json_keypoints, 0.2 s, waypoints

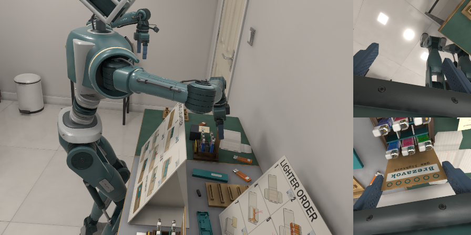R 486 -256 126, 21 -8 -97, 38 93 0, 99. L 298 366 281, 0 0 -100, 0 -100 0, 110. Base. Camera -126 -1148 708, 37 81 -46, 93 -36 11
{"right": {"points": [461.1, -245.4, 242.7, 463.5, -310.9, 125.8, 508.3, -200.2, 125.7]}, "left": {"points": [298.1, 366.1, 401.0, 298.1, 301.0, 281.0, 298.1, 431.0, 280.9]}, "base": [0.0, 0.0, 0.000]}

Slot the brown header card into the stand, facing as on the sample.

{"right": {"points": [461.1, -245.3, 238.7, 464.5, -308.3, 121.8, 507.3, -202.7, 121.7]}, "left": {"points": [298.2, 366.2, 400.7, 298.2, 301.1, 280.8, 298.1, 431.1, 280.7]}, "base": [0.0, -0.2, 0.000]}
